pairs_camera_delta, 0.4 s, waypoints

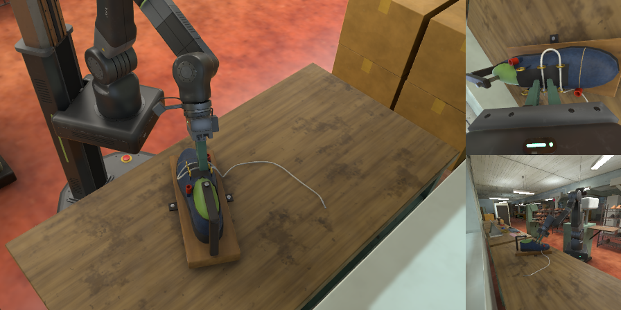R -72 21 1105, 8 96 28, -20 -26 94, 14. Camera 946, 3 -68 -74

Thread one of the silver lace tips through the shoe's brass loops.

position x=+8 y=-1 z=+2 grip=+9
